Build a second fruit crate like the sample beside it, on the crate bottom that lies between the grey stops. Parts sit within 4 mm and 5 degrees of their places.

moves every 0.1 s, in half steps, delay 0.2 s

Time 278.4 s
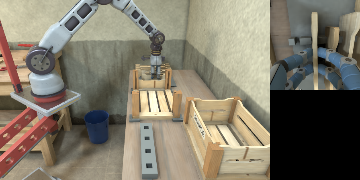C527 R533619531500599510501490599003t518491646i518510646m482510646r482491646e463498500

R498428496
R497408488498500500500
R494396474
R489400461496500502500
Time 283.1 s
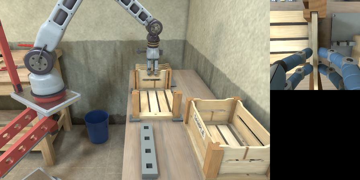C527 R524601502499600505500495600009t518488647i518513646m482513646r482488646e450483485

R500494500t500499500r500499500
R500470500i500501500
R502446506
R512438535m500501500
R525452566502500500500
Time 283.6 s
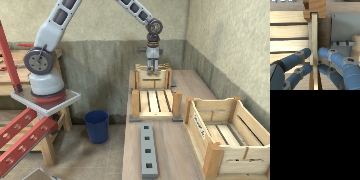C527 R524599502498600505500495600012t518486646i518514646m482514647r482486646e449483484

R532476592504500500500
R537500600504502500500
R537526604504502500500
R535540598
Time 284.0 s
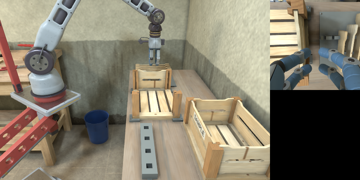C527 R530589516499600507500493600013t518486646i518515646m482515647r482486646e450485491

R530560584504500500500
R525574570506500498500
R517580545
R508570524
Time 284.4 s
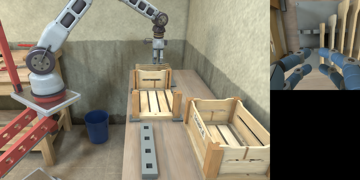C527 R536596533499600508501492600013t518486646i518515646m482515647r482486646e457493499

R503542508
hold
hold
R500516498502500500500
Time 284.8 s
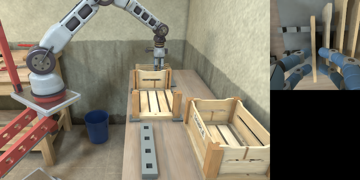C527 R538610540500600510501490600013t518486646i518515646m482515647r482486646e463500503

R500532498
R498536498
R498528500
R500522500
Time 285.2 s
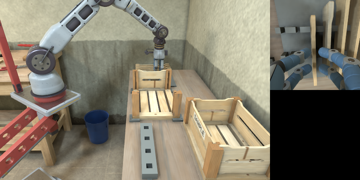C527 R538614540500599511501489599013t518486646i518515646m482515647r482486646e464502503

R500522500500500502500
R500512500
R500506500
hold
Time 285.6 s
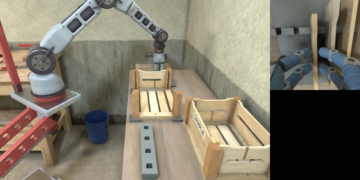C527 R538618540499599511501489599013t518486646i518515646m482515647r482486646e466503504

hold
Rt500503500i500497500m500497500r500503500
Rt500505500i500496500m500495500r500505500
Ri500496500
Rt500505500i500495500m500495500r500505500
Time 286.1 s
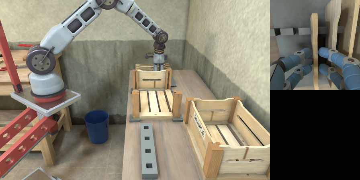C527 R538619540499599511501489599011t518487647i518514646m482514647r482487646e466504504

Rt501500500i500498500m500499500r500505500
Rt500504498i500494497m500494497r500506497
Rt500508496i500488494m500487494r500511494
Rt500512494i500484492m500482491r500516491
R500488500t500511495m500483492
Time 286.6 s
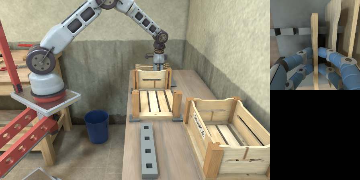C527 R538619540499599511501489599006t519490647i518511647m482511647r482490647e466504504

R500468500m500484493r500515493
R500438496
R499412488
R498398470
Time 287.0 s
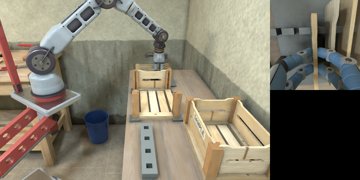C527 R538615540499599511501489599003t518491646i518510646m482510646r482491646e464501503

R495398450498500500500
R491410428
R488422415
R487436403498500500500
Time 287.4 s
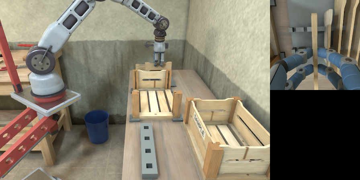C527 R538598534499599511501489599003t518491646i518510646m482510646r482491646e458493498

R487446399
R487454393
R486462389498500500500
R486468387496500500500
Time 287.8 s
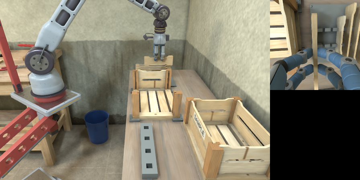C527 R534582513500600510501490600003t518491646i518510646m482510646r482491646e449483486

R486476387
R486482385
R486486385498500500500
R486490383496500500500
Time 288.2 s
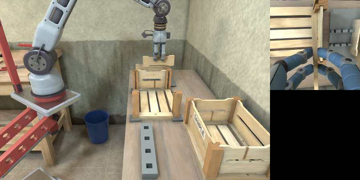C527 R532577493500600509501491600003t518491646i518510646m482510646r482491646e445479478

R486494383
R486498383
R486506385498500500500
R486514385496500500500
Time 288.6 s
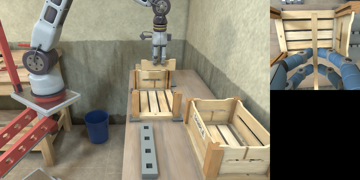C527 R528575469500600508501492600003t518491646i518510646m482510646r482491646e441477469

R486522387
R487532403
R491542432
R496538464
